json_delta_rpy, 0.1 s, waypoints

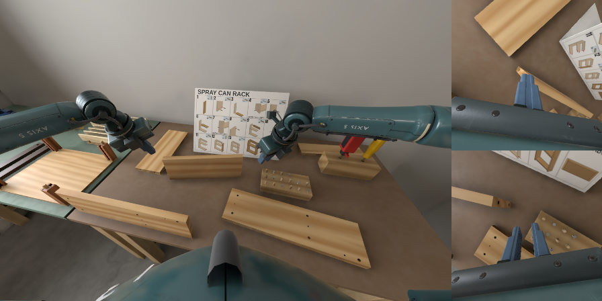R 490 -138 135, 25 18 -95, 48 -88 -4, 19. L 507 262 161, 32 -18 -93, 39 -87 30, 0. Base. Head 0 42. Camera 113 0 516, 74 0 -67, 0 -100 0

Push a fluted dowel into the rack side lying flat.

{"right": {"position": {"x": -22.5, "y": -42.5, "z": -23.8}, "rotation": {"roll": -2.5, "pitch": 2.5, "yaw": -0.1}}, "left": {"position": {"x": 0.1, "y": -0.1, "z": 0.1}, "rotation": {"roll": 0.2, "pitch": 0.8, "yaw": 0.3}}, "base": {"forward": -0.1, "left": 0.3, "turn_left": 0.0}, "head": {"pan": 0.3, "tilt": 0.0}}
